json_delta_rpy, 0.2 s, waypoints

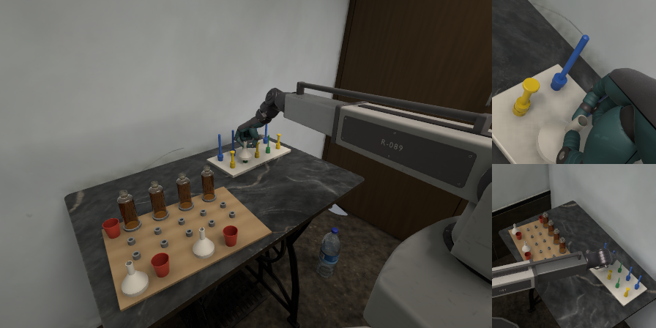R 800 78 78, -11 10 -99, 83 56 -3, 0, tips 18 36 104, 19 59 104, 7 32 73, -8 28 67, -17 31 58. Base. Camera -5 488 499, 78 -40 -48, -45 -89 1

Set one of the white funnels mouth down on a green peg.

{"arm": {"position": {"x": -1.1, "y": -0.6, "z": -16.1}, "rotation": {"roll": 0.0, "pitch": -0.1, "yaw": -0.1}, "thumb": {"thumb_x": -0.3, "thumb_y": 1.9, "thumb_z": -1.9}, "index": {"index_x": 0.5, "index_y": -5.0, "index_z": -3.2}, "middle": {"middle_x": 0.0, "middle_y": 0.0, "middle_z": -0.2}, "ring": {"ring_x": -0.2, "ring_y": -0.5, "ring_z": -0.7}, "little": {"little_x": 0.5, "little_y": 0.0, "little_z": 0.4}}, "base": {"forward": -0.1, "left": 0.0, "turn_left": 0.0}}
